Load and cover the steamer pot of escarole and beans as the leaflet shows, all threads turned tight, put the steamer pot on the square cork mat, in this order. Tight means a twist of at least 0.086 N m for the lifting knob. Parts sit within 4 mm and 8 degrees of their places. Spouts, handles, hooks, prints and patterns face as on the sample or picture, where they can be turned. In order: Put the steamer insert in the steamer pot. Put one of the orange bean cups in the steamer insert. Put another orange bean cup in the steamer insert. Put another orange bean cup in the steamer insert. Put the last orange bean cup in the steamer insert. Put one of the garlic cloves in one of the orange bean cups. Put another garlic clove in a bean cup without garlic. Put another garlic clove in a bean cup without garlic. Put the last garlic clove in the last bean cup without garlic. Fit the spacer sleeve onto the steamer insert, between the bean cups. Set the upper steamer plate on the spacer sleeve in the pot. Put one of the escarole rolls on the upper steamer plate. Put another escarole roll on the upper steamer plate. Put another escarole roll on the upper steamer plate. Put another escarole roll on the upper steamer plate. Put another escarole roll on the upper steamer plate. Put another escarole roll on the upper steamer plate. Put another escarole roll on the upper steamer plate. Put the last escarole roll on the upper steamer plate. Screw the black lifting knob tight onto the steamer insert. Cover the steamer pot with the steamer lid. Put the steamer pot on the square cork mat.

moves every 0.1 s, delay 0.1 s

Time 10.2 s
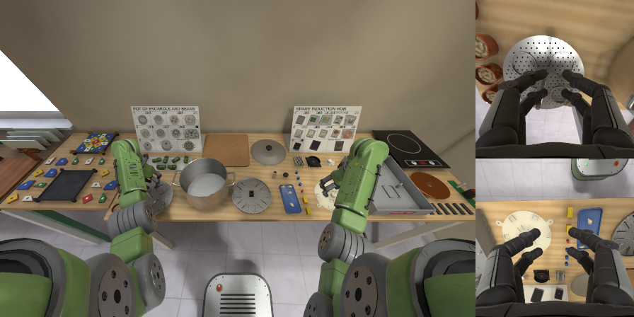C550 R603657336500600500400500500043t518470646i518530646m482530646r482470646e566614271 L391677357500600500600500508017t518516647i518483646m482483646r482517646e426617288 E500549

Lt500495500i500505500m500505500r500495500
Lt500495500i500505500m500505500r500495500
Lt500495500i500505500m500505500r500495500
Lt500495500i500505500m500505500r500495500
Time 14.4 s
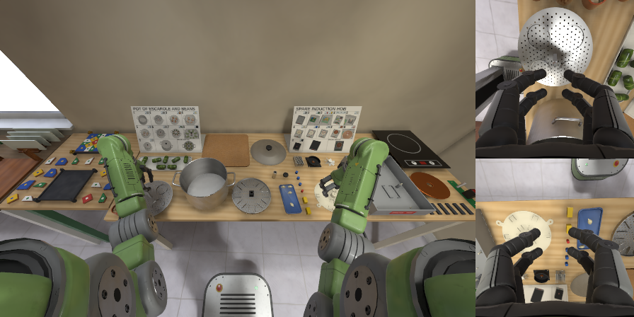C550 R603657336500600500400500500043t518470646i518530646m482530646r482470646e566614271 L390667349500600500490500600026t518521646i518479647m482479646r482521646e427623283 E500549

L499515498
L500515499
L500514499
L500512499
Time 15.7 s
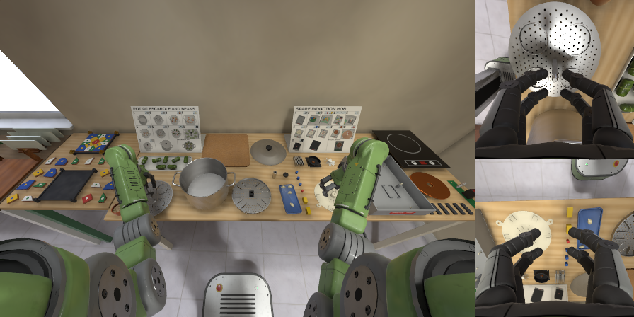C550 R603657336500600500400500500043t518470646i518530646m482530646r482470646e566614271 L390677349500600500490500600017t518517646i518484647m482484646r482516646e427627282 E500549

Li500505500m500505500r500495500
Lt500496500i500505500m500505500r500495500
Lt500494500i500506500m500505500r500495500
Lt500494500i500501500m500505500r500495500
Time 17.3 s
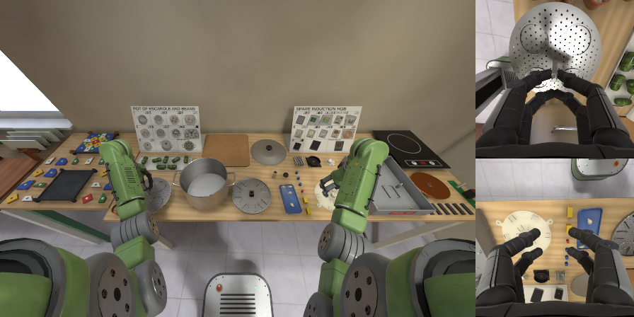C550 R603657336500600500400500500043t518470646i518530646m482530646r482470646e566614271 L390668349500600501490499600002t518508646i518490646m482495645r482505645e427623283 E500549

L500491499
L500496499
hold
hold
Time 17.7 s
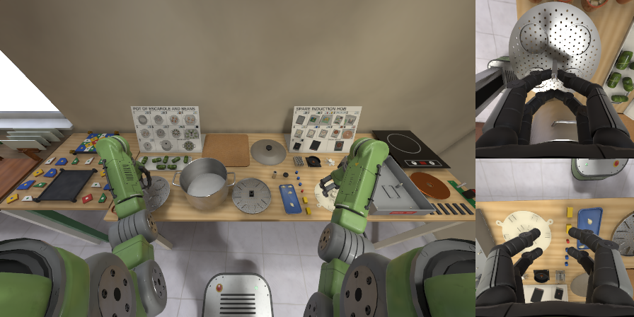C550 R603657336500600500400500500043t518470646i518530646m482530646r482470646e566614271 L390666349500600500490500600002t518508646i518490646m482495645r482505645e427622283 E500549

hold
R501496499e500496501 L501494499e499496502
R500491499e500491501 L501489499e499491502
R500490499e500491501 L500488499e500490501
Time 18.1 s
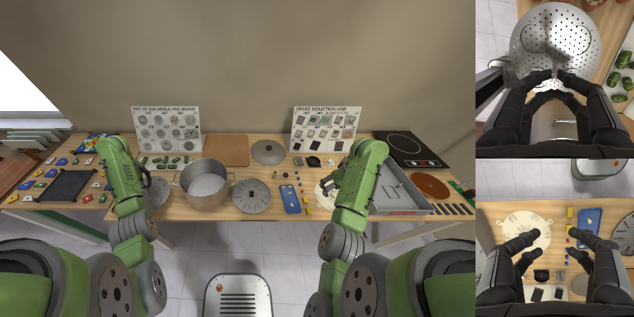C550 R603657336500600500400500500043t518470646i518530646m482530646r482470646e566614271 L390666349500600500490500600002t518508646i518490646m482495645r482505645e427622283 E500549

R500494498
hold
hold
hold
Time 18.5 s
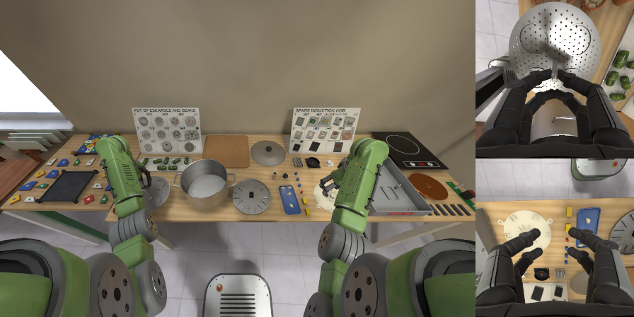C550 R603657336500600500400500500043t518470646i518530646m482530646r482470646e566614271 L390666349500600500490500600002t518508646i518490646m482495645r482505645e427622284 E500549

hold
R501497499e501498502 L501496498e500497501
R501495499e501496502 L501494498e500495501
R501496498e500495501 L501494499
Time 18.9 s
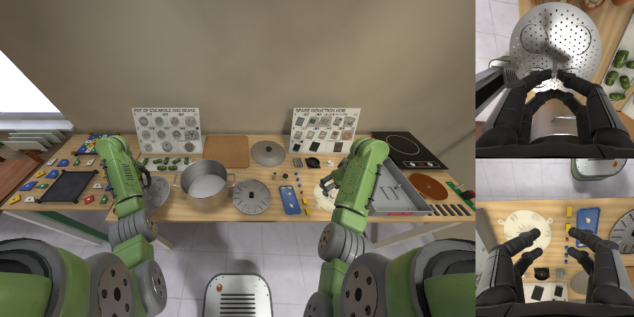C550 R603656336500600500400500500043t518470646i518530646m482530646r482470646e566614271 L390666349500600500490500600002t518508646i518490646m482495645r482505645e427622283 E500549

Re500498501
hold
hold
hold
R500499499 L500498498
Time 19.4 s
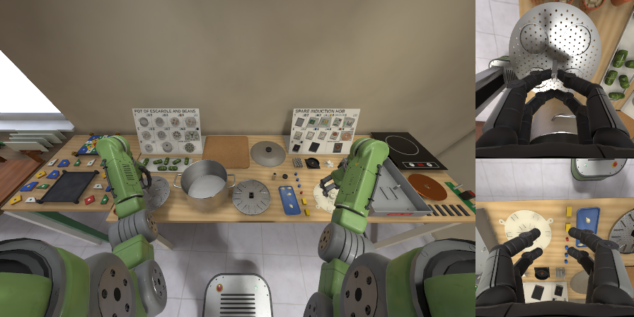C550 R603657336500600500400500500043t518470646i518530646m482530646r482470646e566614271 L390666349500600500490500600002t518508646i518490646m482495645r482505645e427622283 E500549

L500494498
L500488498
L500476499
L501463499
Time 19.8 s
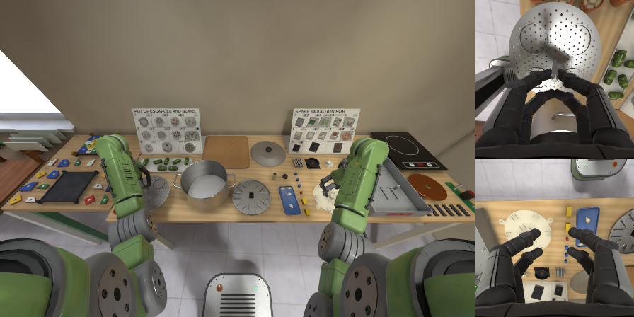C550 R603657336500600500400500500043t518470646i518530646m482530646r482470646e566614271 L390661349500600500490500600002t518508646i518490646m482495645r482505645e427619284 E500549

L501455499
L501453499
L507461501
L517476505
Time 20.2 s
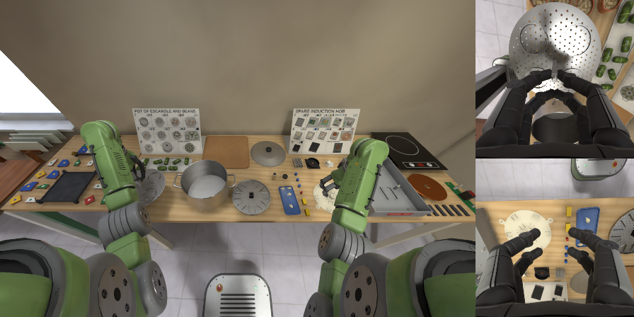C550 R603657336500600500400500500043t518470646i518530646m482530646r482470646e566614271 L390645349500600501490499600002t518508646i518490646m482495645r482505645e426607285 E500549

L529489510500501500500
L541495515500502500500
L548497518500502500500
L550497518500502500500
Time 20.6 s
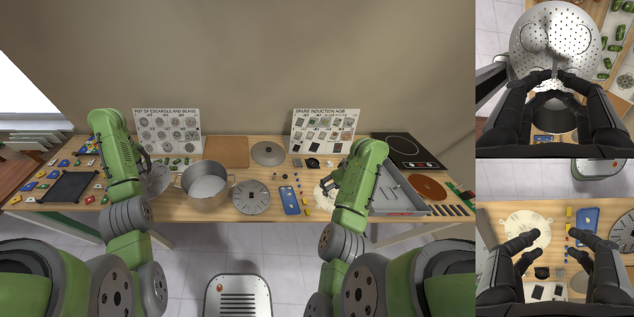C550 R603657336500600500400500500043t518470646i518530646m482530646r482470646e566614271 L404641355500600500492500600002t518508646i518490646m482495645r482505645e433605288 E500549

L551497518500502500500
L551498518500502500500
L551498518500502500500
L550498518500502500500
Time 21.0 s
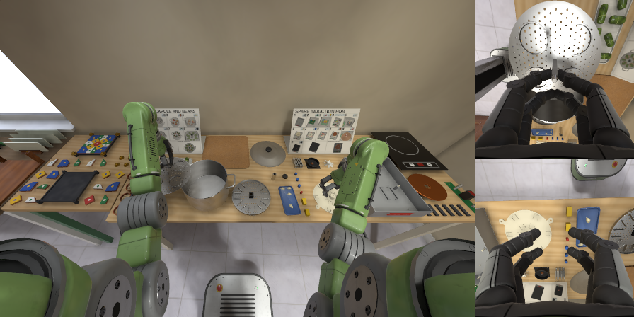C550 R603657336500600500400500500043t518470646i518530646m482530646r482470646e566614271 L426640363499600500495500600002t518508646i518490646m482495645r482505645e442605293 E500549

L550498518500502499500
L550497518501502499500
L548497517501502500500
L545497516
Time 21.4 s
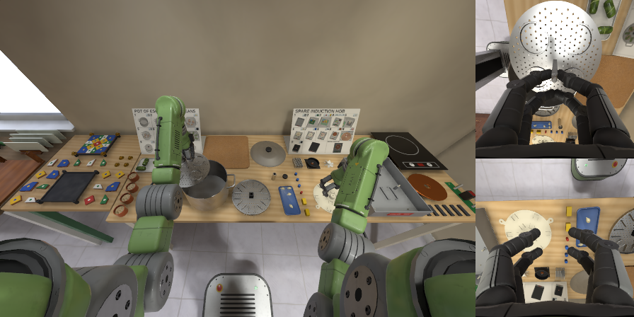C550 R603657336500600500400500500043t518470646i518530646m482530646r482470646e566614270 L448640372500600500498500600002t518508646i518490646m482495645r482505645e451605300 E500549

L536497512501501499500
L524497508501501499500
L512498503
L503498500
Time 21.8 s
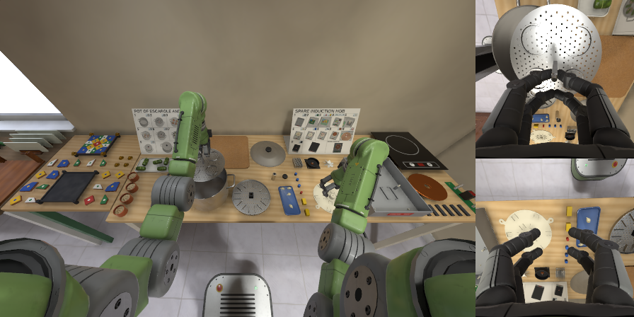C550 R603657335500600500400500500043t518470646i518530646m482530646r482470646e565614270 L462640377500600500500500600002t518508646i518490646m482495645r482505645e456604305 E500549

hold
L499498498
hold
hold
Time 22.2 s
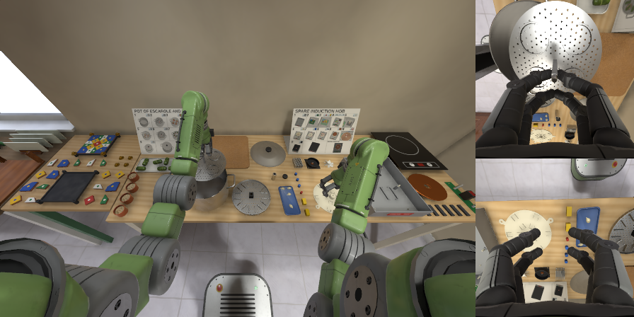C550 R603657336500600500400500500043t518470646i518530646m482530646r482470646e566614270 L463640377500600500500500600002t518508646i518490646m482495645r482505645e456604305 E500549

hold
L498498498
hold
hold
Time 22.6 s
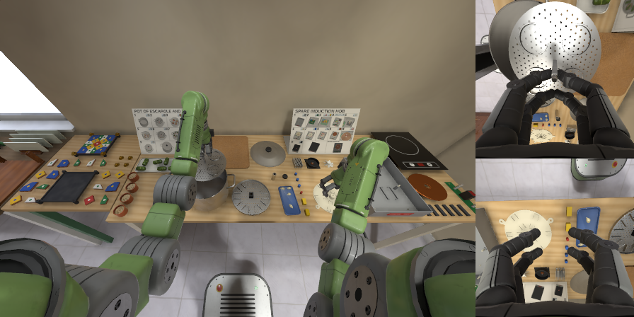C550 R603657336500600500400500500043t518470646i518530646m482530646r482470646e565614270 L463640377500600500500500600002t518508646i518490646m482495645r482505645e456604305 E500549

hold
L500498496
L500498493
L499498488
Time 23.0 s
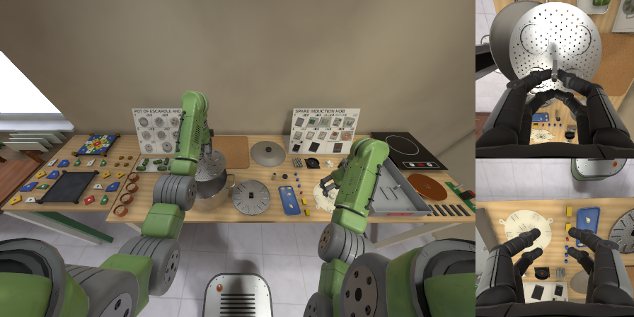C550 R603657335500600500400500500043t518470646i518530646m482530646r482470646e565614270 L463640376500600500500500600002t518508646i518490646m482495645r482505645e456605303 E500549

L498499483500501501500
L498499478
L498500475
L498501477
